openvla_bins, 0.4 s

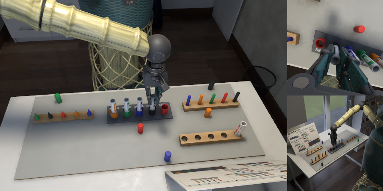R 37 5 872, -2 65 76, -99 8 -9, 17. Camera 781, 2 -65 -76

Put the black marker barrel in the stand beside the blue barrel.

129 133 134 128 128 128 23
